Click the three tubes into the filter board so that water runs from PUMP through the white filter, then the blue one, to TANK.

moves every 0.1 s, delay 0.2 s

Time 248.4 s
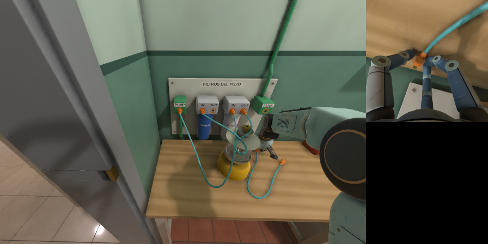C535 R601627369514593535406502533019t500464647i505502644m491506647e567530273

hold
R500500500
Rt500502501
Rt500503501
Rt500506499
Rt500507499
Rt500507499
Rt500506499
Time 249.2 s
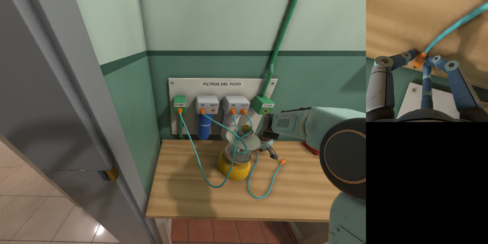C535 R602627369514593535406502533016t500469647i505502644m491506647e567530273

Rt500506499
Rt500506498
Rt500505499i498498499
Ri497496498
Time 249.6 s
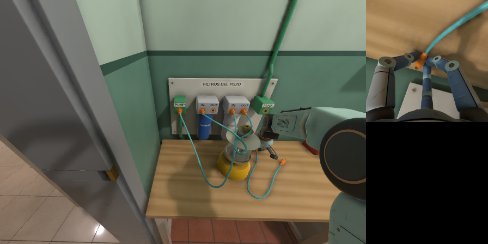C535 R602627369514593535406502533013t500474646i505504645m491506647e567530273

Ri497495497
Ri497494497
hold
R504500500
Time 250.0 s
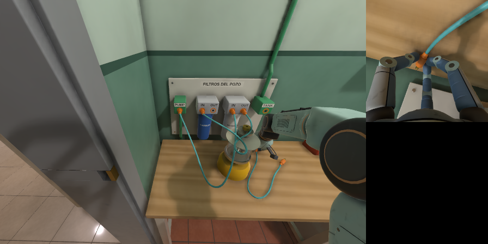C535 R602627369514593535406502533012t500475646i504503645m491506647e567530273

R510500498
R517500497
R523500497500502500500
R527501497500506500500
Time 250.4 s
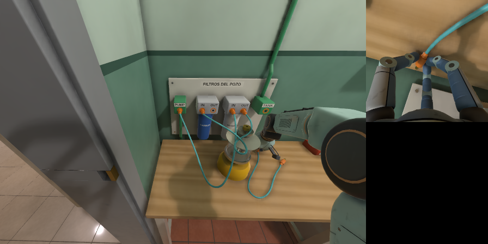C535 R604627369514593535406502533012t500475646i504503645m491506647e568531273

R528501497500509500500
R528500496500512500500
R526500497502514499500
R521500498504513498500
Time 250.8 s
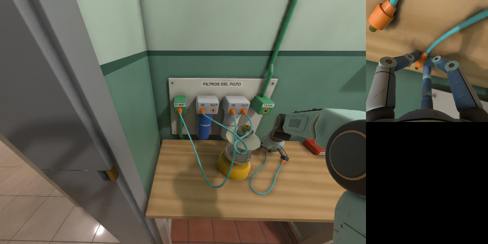C535 R616627367517593534409502542012t500475646i504503644m490506647e571532275

R517500498506513497500
R515500498507513496500
R513501498508512495500
R510501498508510494500
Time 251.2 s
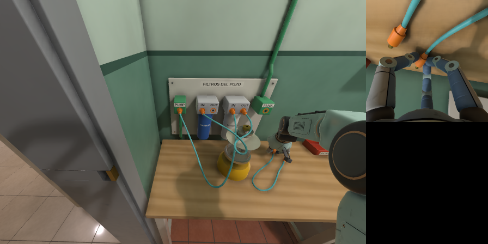C535 R625627367527590535420501560012t500475646i504503644m490506647e573533275

R507500498508508494500
R506500499507507495500
R504501500506506496500
R503501500505505496500
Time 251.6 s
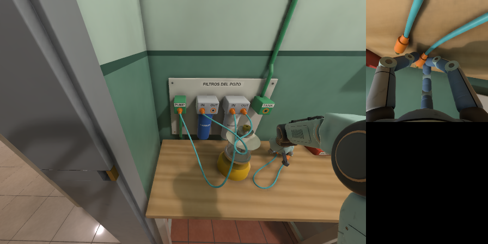C535 R630627366540582541429499570012t500475646i504503644m490506647e572531273

R502501499505504496500
R502501499504503496500
R501501500503502497500
R501501500503501497500
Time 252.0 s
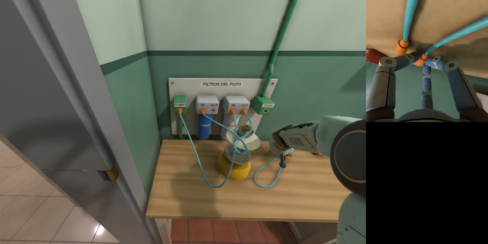C535 R631627366547576544434498575012t500475646i504503644m490505647e571531273

R500502500503500497500
hold
R500503500501500499500
hold
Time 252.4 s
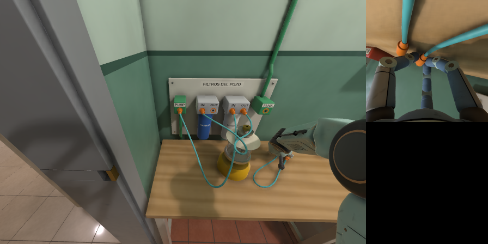C535 R632627366551572546435498576011t500475646i503503644m490506647e570530273

hold
Ri502499501
Ri504499502
hold
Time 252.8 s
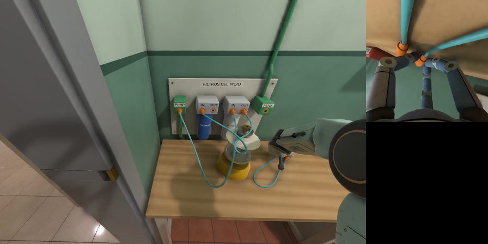C535 R632627366552572547435498576011t500474647i502502643m490506648e570530273

Rt500497500i504498502
Rt500497499i503497501
Ri502497500
Rt500497499i502497499
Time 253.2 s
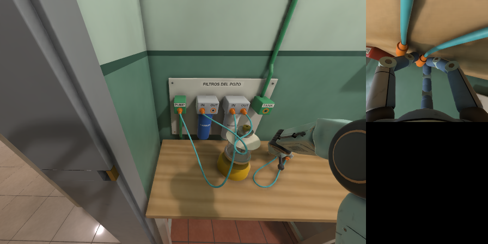C535 R631627366552572547435498576013t500473646i504504645m490506648e570530273

Rt500495500i501498499
Rt500494501
Rt500497501
Rt500497502i502499501
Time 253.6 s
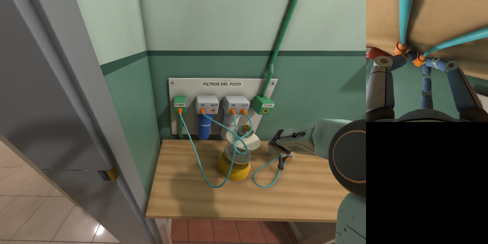C535 R631627366551572547435497576015t500469646i503502644m490506648e570531273

hold
hold
hold
hold
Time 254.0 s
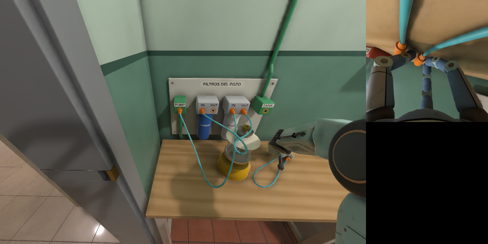C535 R631627366552572547435498576016t500467647i504501644m490506648e570530273

R500501500500502499500
R500499500500503498500
hold
Rt500501499
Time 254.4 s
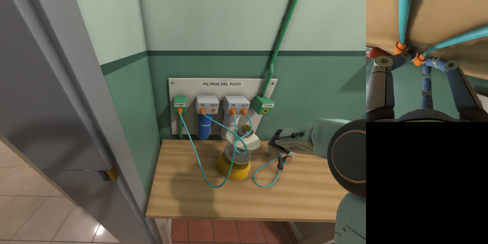C535 R631627366553571546436498577017t500466647i504501644m490506647e569531273

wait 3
Rt500502501
Rt500503500
Rt500506499
Rt500507498
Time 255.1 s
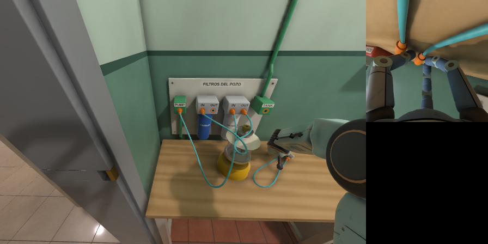C535 R631627366554571546437499577017t500467647i505501644m491506647e569531273

Rt500506499
Rt500505499i500499500
Ri500498499
hold
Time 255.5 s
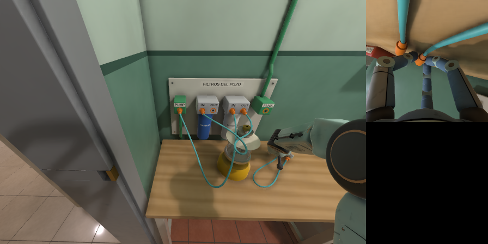C535 R631627366554571546437499577014t500472646i505502645m491506647e569531273

Ri500497499
hold
hold
R500501501
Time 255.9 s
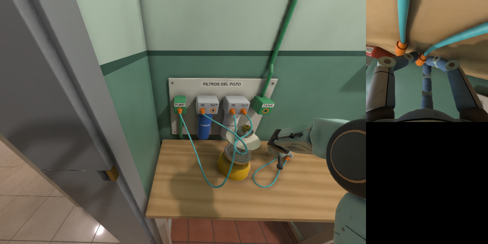C535 R631627366554571546437499577013t500473646i505502645m491506647e569531273

R501502501
R501503501499500499500
R501504501
hold
Ri501498500
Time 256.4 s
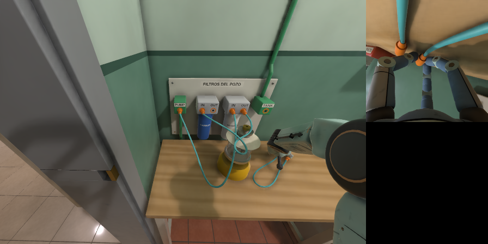C535 R632627366554571545436499577013t500473646i505502644m491506647e569531274

Rt500503499
hold
R501503501500500499500i502498500
R500502500500500498500
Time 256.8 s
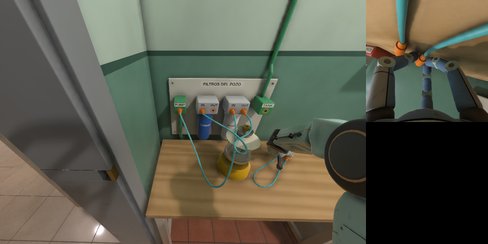C535 R632627366554571545436500577012t500473646i503502644m490506647e569531274

R499501500500501497500
Ri503499501
Rm501499499
hold
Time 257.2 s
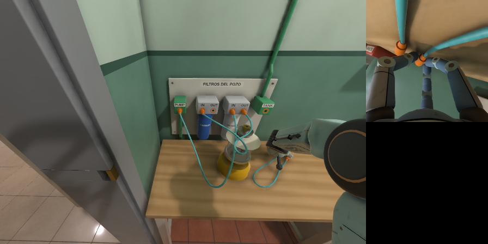C535 R631627366556569545437501578012t500473646i503502644m490506648e569531274

hold
Rt500505502
hold
hold
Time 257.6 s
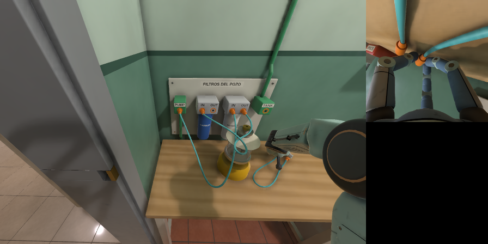C535 R631627366557569545437501578013t500473646i503502644m490506647e569531274

Rt500505499
hold
Ri503499501
hold
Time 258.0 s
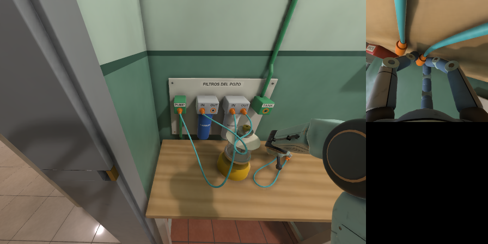C535 R631627366557569545437501578012t500474649i503503644m490506647e569531274

hold
hold
Rt500493499i501500500
Rt500495498i501500500
Rt500495498i501500500
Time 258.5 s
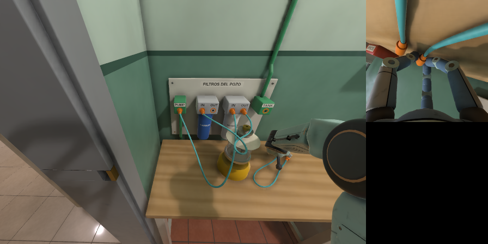C535 R631627366557569545437502578012t500474649i503503644m490506647e569531274

Rt500491499i500501500
Rt500491501
Ri501501501
Rt500498501
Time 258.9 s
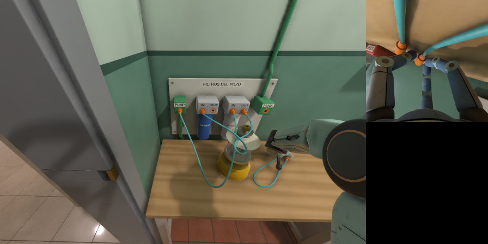C535 R631627366557569545437501578016t500467647i503502643m490505647e569531274

R500501500
hold
hold
R500500501499498499500
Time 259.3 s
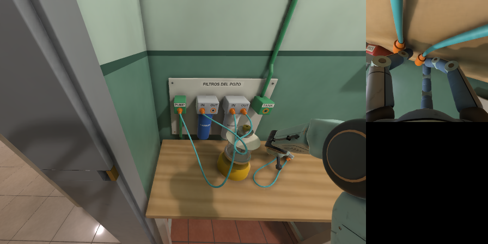C535 R631627366557569545437501578020t500461648i502502643m490505647e569531274

R500500501498497499500
hold
hold
hold
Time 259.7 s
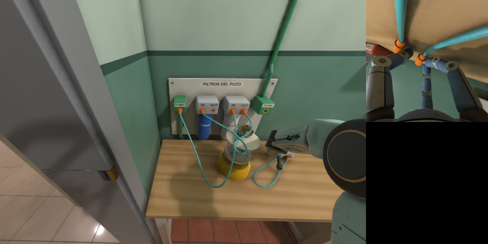C535 R631627366556569545435503576020t500461648i503502643m490505647e569531274

R500501501498498499500
R500501501497497498500
hold
hold
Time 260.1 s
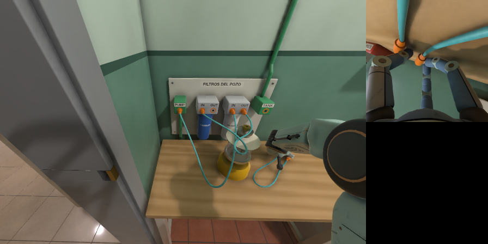C535 R631627366556570545434504575020t500461648i503502643m490505647e569531274

Rt500512499
Rt500507502
Rt500515496
Rt500516495
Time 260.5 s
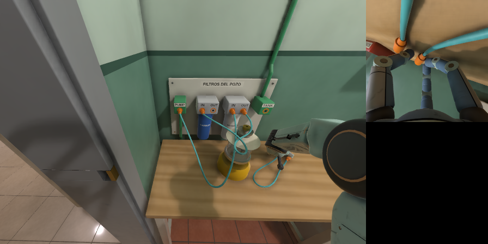C535 R631627366556570545433506574016t500467648i502502643m490505647e569531274

Rt500517494
Rt500515494
Rt500515493
Rt500516493
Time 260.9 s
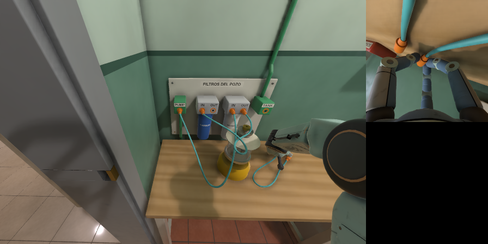C535 R631627366556570545433506574011t500478646i502506644m489506648e569531274

Rm503497498
Ri501496500m505494497
Rt500512494i501495499m506491496
hold
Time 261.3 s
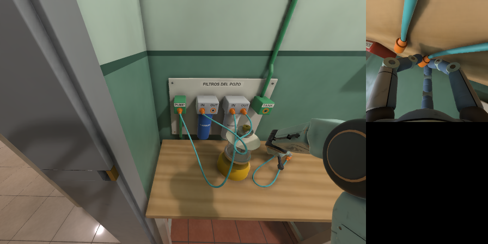C535 R631627366556570545433506574012t500482645i502509644m489509648e569531274

Rt500494500m503495498
Rt500495498m505492497
Rt500495498i501497500m506491496
Rt500494498m505496497
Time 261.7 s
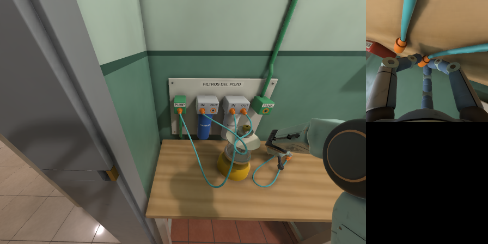C535 R631627366556570545433506574013t500478645i502508644m489507648e569531274

R501501500t500493498m503500499
Rt500491499
Rt500496502m502502500
Rt500500503i501498500
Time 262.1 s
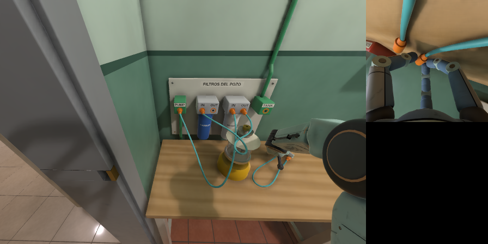C535 R631627366556570545433506574016t500470642i502506644m490503647e569531274

Rt500503502
hold
Ri501497499
hold
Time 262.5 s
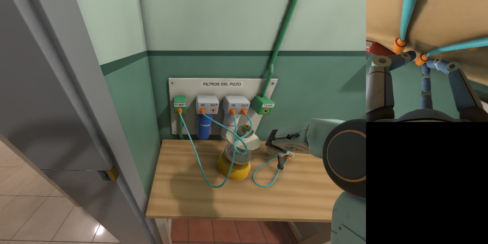C535 R631627366556570545433506574017t500469645i502506644m489504647e569531274

hold
R500500501501501502500
R500499501503502504500
R500499501504503504500
R499500501504503504500
Rt500499501
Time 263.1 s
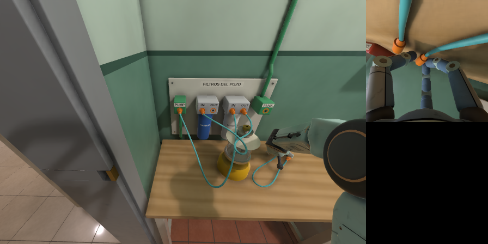C535 R631627366555571545434503575016t500469645i503504643m490504647e569531274

Rt500498501
Rt500498501
hold
Rt500507501
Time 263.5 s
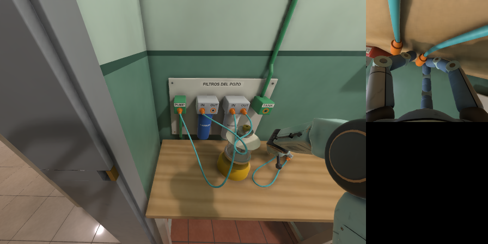C535 R631627367553571546436498577016t500468646i503504643m490505647e569531273

Rt500506502
Rt500512497
Rt500514496
Rt500515494i499499500
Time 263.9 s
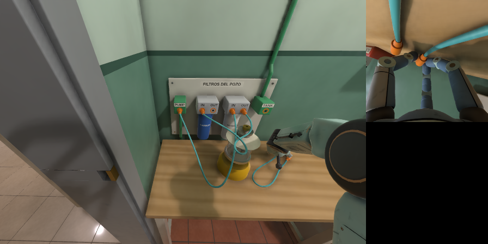C535 R631627367553571546436498577013t500473647i504504643m490505647e569531273

Rt500514495m502499499
Rt500514494i500496499m503496497
Rm503494497
Rt500512495m503491496
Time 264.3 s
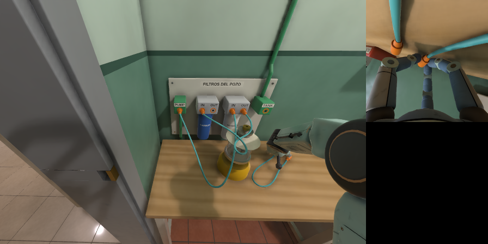C535 R631627367553571546436498577012t500480645i504508644m490508648e569531273

Rm504488495
Rm505488495
hold
hold
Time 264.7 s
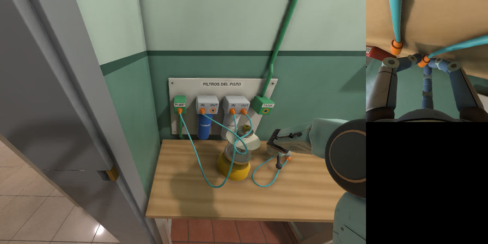C535 R631627367553571546436498577012t500480645i504508644m490507647e569531273

hold
R500495499500500501500
R500489499
R500481497500499502500
R500476496500497502500
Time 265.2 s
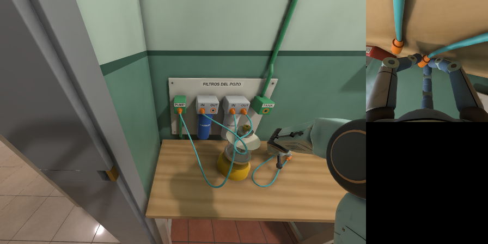C535 R631626366553571546436497577012t500480645i504508644m490507647e569531273

R500474494501496503500
R500475494502495503500
R500477494503495503500
R499482495502495503500
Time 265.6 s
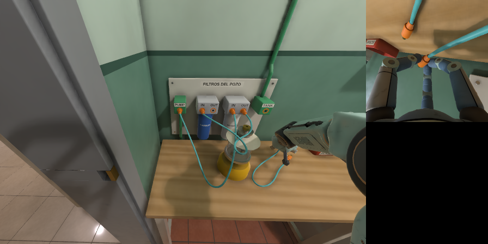C535 R631616364548573549433494574012t500480645i504508644m490507647e568526267

R499485495502495502500
R499486495502495502500
R500488495502495502500
R499488496502495502500
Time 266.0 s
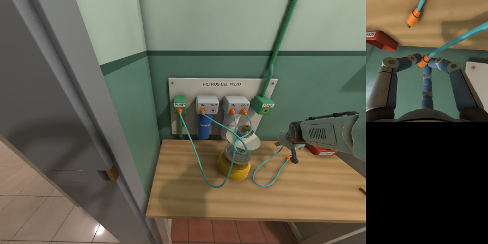C535 R630608362541572555428489568012t500480645i504508644m490507647e567522261

R499489496502495503500
R499488496502494503500
R498488495503493503500
R498487494503492504500
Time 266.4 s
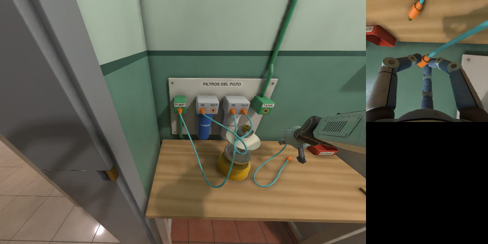C535 R629603361534572560424484562012t500480645i504508644m490507647e566520257

R497484493503490505500
R495479493505487506500
R493477492506484507500
R492476492506482509500
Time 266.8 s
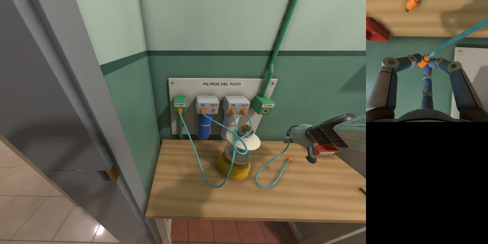C535 R628596358521571568417476551012t500480645i504508644m490507647e565519253

R490476492505480510500
R488478493505480510500
R486481495504480510500
R483483496502480511500
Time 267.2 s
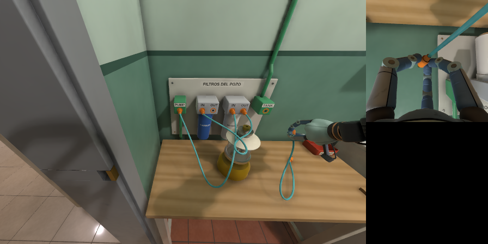C535 R623585355492565576411461524012t500480645i504508644m490507647e567518251

R479485498501480511500
R474487501500480511500
R469489504498483509500
R467491506497486507500
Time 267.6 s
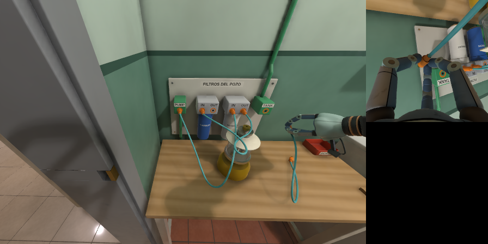C535 R614577353461559571415447497012t500480645i504508644m490507647e572520254

R468494507497490505500
R474497507497494503500
R479498506497497502500
R485499505498499501500
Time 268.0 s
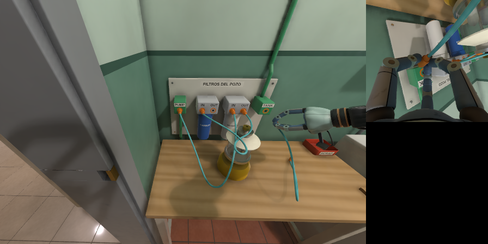C535 R600574355444557560422439484012t500480645i504508644m490507647e575522258

R492500503
R497500501
hold
hold
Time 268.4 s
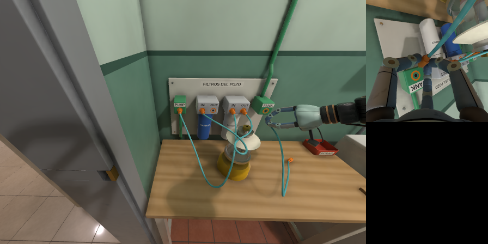C535 R594574357442557558423438484012t500480645i504508644m490507647e573522258

hold
hold
hold
R502494501499499500500
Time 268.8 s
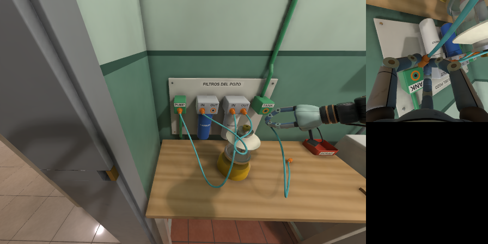C535 R594574357442557558423438484012t500480645i504508644m490507647e573522258

R504488503498498500500
R505487506496497499500
R504489508496496499500
R502493509497497500500
